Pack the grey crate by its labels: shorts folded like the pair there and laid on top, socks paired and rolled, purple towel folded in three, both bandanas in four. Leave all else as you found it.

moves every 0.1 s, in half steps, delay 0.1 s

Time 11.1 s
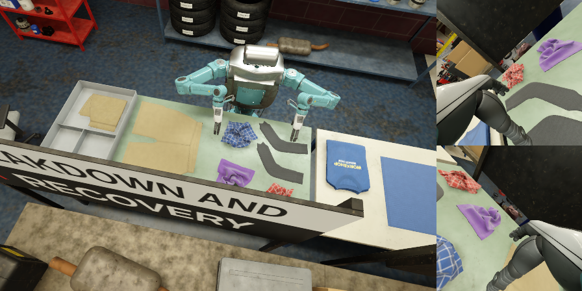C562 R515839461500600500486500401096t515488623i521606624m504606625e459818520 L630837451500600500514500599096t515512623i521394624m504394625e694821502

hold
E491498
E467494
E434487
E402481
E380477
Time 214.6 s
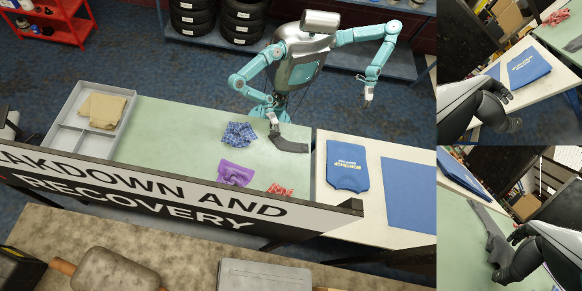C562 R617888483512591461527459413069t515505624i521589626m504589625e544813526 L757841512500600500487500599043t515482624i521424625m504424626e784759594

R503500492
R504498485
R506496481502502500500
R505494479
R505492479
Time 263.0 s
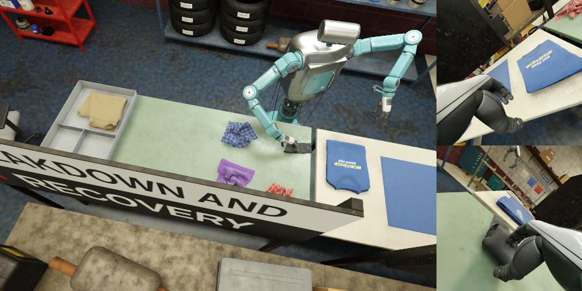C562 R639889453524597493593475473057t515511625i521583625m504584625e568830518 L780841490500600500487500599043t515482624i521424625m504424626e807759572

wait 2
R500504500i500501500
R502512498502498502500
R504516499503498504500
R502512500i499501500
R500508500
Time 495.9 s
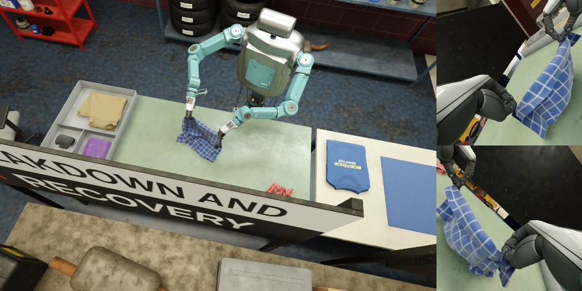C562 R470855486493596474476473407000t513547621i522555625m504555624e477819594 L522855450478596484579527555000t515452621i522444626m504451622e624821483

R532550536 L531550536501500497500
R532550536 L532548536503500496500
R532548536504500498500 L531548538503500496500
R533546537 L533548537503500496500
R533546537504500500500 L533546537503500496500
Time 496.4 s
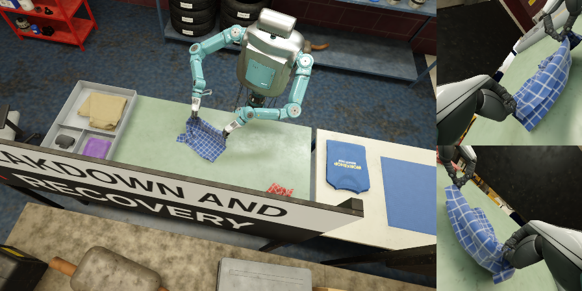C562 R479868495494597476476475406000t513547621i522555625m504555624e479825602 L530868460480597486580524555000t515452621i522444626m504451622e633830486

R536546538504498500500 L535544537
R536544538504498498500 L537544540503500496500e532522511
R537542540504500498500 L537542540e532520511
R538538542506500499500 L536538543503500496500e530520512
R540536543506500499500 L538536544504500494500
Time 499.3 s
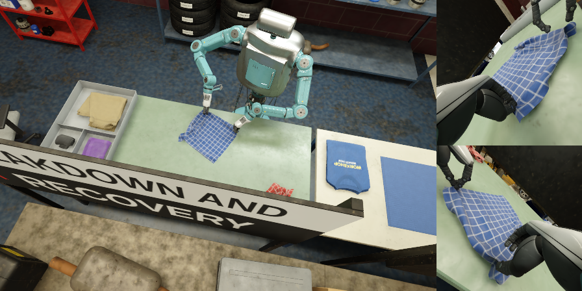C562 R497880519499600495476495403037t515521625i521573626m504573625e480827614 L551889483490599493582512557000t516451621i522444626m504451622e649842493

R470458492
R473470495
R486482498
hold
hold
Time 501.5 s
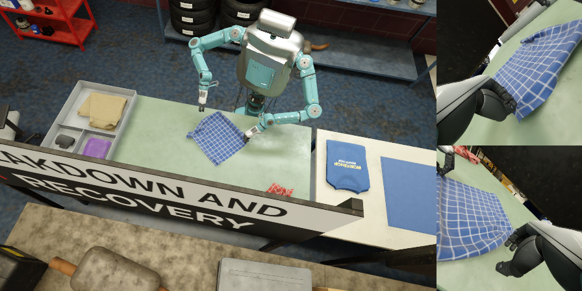C562 R491871517499600497476497403038t515520625i521573626m504573625e477822613 L569889464489599494587512547000t515451621i522445626m504450622e666830486

L532500465500506500500
L528500469500506500500
L520500477
L513500485500502500500
hold
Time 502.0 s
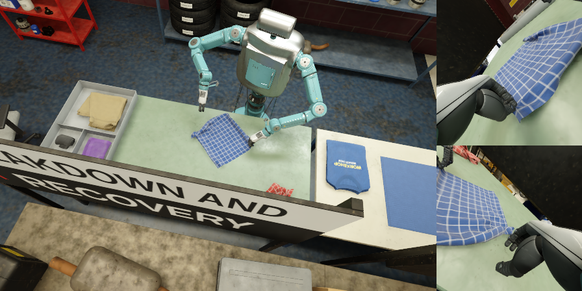C562 R491871517499600497476497403038t515520625i521573626m504573625e477821613 L576889456489599495589512543000t515451621i522445626m504450622e671824485

hold
hold
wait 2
L499500503
hold
hold
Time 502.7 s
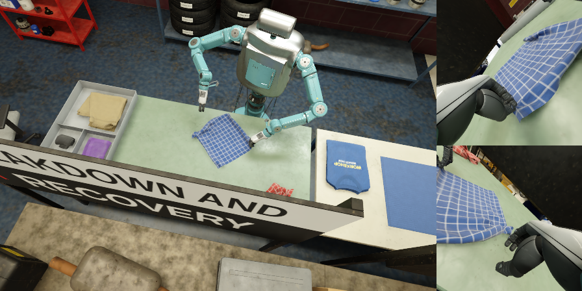C562 R491871517499600497476497403038t515520625i521573626m504573625e477821613 L577889455489599495590512543000t515451621i522445626m504450622e672824485

hold
hold
R497498499501502497500 L498486501
R497494499499502494500t500501500 L495468503
R495492498498502490500 L491448504499500498500
R493490499498504486500i500499500m500499500 L486436504
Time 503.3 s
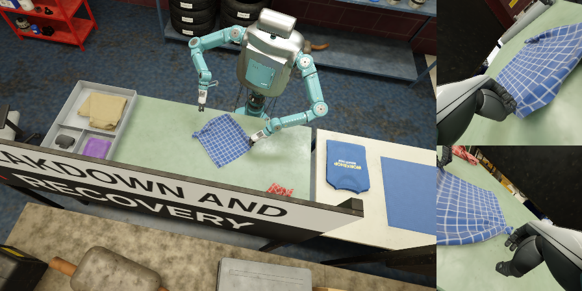C562 R490870517502600496475497403038t515520625i521573626m504573625e477821613 L576885456489599495590512543000t515451621i522445626m504450622e672823484

R495490498498504486500 L485428505
R496488497498504486500 L485428505
R496488497495504485500 L483430506
R496488497494504483500t500499500i500501500m500501500 L479430508499500503500
R496490497494504483500 L476432509e486474484
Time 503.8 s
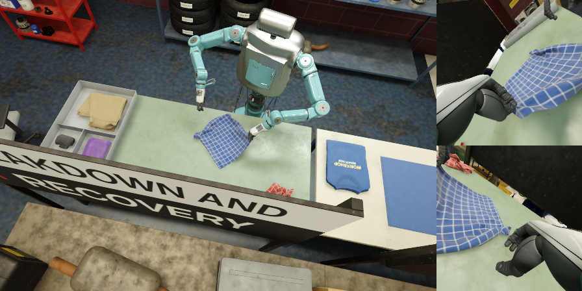C562 R490867516516598493471498404036t515521625i521572626m504572625e476819615 L572866457489599494590512543000t515451621i522445626m504450622e671817481

R498488496495506485500i500502500m500502500 L476432509
R498490496495506485500 L474432510501500502500
R497490495494504483500t500499500 L474432510499500503500
R497490495494504483500 L471432509
R500488496494506483500t500498500i500501500m500501500 L471434509499498503500
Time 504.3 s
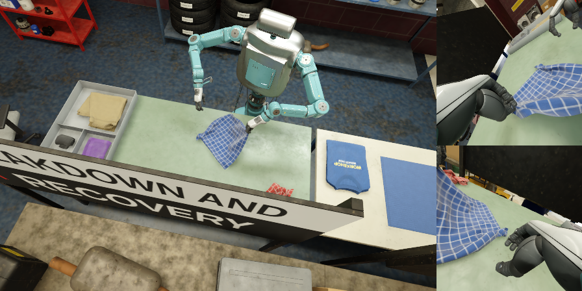C562 R490864515530594487467498406039t515520625i521574626m504574625e476818617 L565848459487599493589514543000t515451621i522445626m504450622e666811477

R500488496496506482500 L469434510
R500488496494504483500 L470432512
R497490495494504483500i500501500m500501500 L470432512498500501500
R497490495495506485500i500501500 L472432511499500503500
R500490496495506485500 L474432510499500503500e469466490
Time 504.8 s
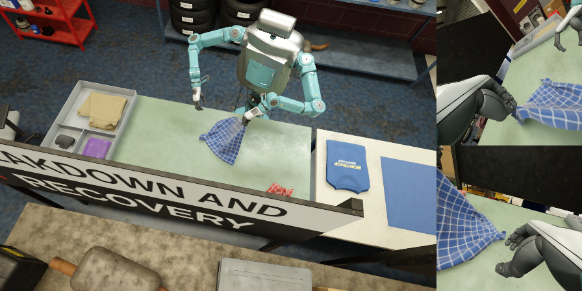C562 R490861513544588481462499407042t515518625i521575626m504575626e476818618 L557830462486599492589516543000t515451621i522445626m504450622e657806474

R500490496494504483500t500499500i500501500m500501500 L476432509499500503500e467462491
R500492496494504483500 L476432509
R500492496492504484500t500498500i500501500 L477432508499498503500
R503492496492504484500e499496507 L480430509
R501492497491504485500i500501500m500501500 L480430509497500504500
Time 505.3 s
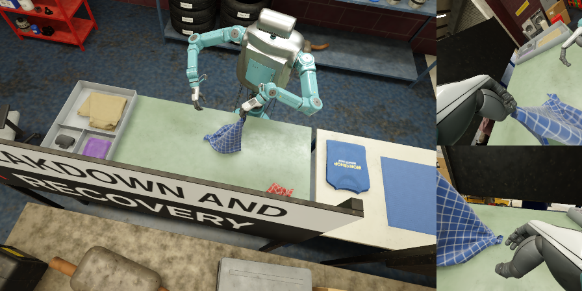C562 R491858512556579474458500409044t515517625i521576626m504577626e476818619 L551812465484598492588518544000t515451621i522445626m504450622e649797472

R500492496491504485500 L480430509
R502492495491506482500i500501500 L480430509499498503500
R505492496491504482500 L480430509499498503500
R503492496491504485500t500499500i500501500m500501500 L480430509
R503494496491504485500 L480430509499500503500
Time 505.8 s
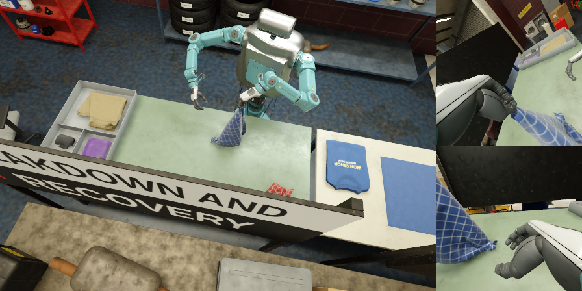C562 R491855511566568466455500411046t515516625i521578626m504577626e477819621 L546794467482598490587521544000t515451621i522445626m504450622e640787472

R504492494492504484500 L483430510499500503500
R504492494492504484500 L483430510497500504500e472448511
R505494496492506484500t500499500i500501500m500501500 L485428509
R505494496491506485500 L485428509499498503500
R505494496491504485500 L485432509499498503500
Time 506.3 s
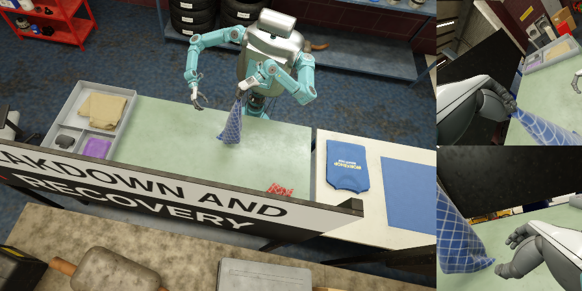C562 R493853509573555459451500413048t515515625i521578626m504579626e478822622 L541775469480597489587523544000t515451621i522445626m504450622e633775474

R503494496493502486500 L487444506
R504498498495502489500 L491458504499500503500
L495478503
hold
L500500500
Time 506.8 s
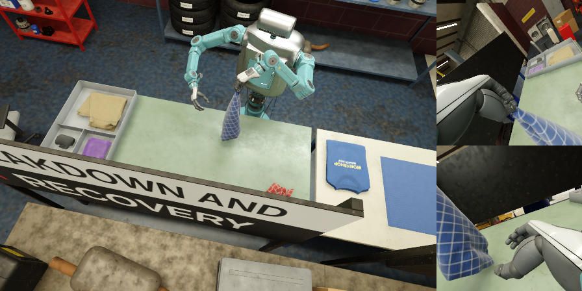C562 R494852508576546455449500414049t515515625i521579626m504579626e480825622 L538764471478597488586525545000t515451621i522445626m504450622e627767477

hold
hold
hold
hold
hold
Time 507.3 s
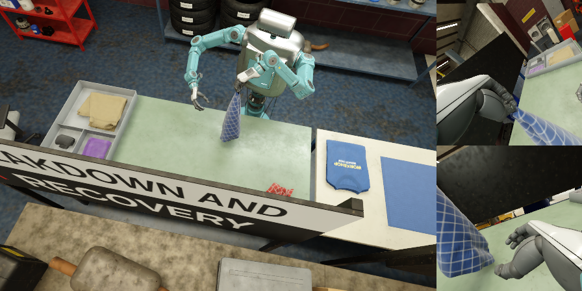C562 R494851508576546455449500414049t515515625i521579626m504579626e480825622 L538764471478597488586525545000t515451621i522445626m504450622e627767477

hold
hold
hold
L501498497
hold
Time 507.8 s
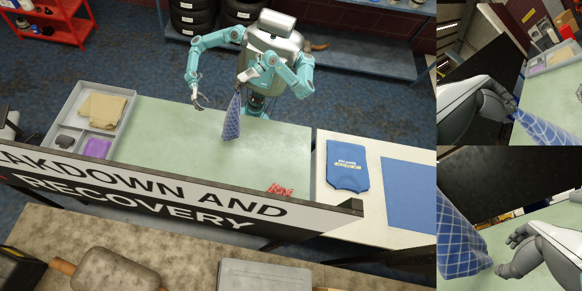C562 R494851508576546455449500414049t515515625i521579626m504579626e480825622 L538764471478597488586525545000t515451621i522445626m504450622e627767477

hold
hold
hold
hold
hold
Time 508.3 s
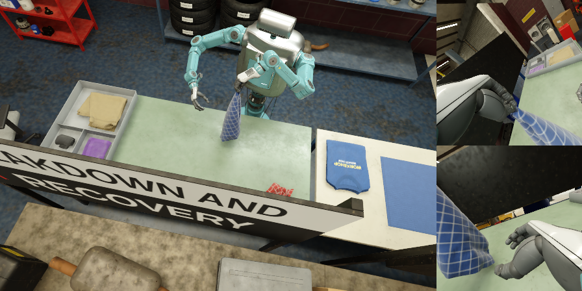C562 R494851508576546455449500414049t515515625i521579626m504579626e480825622 L538764470478597488586525545000t515451621i522445626m504450622e627767477

hold
hold
hold
hold
hold
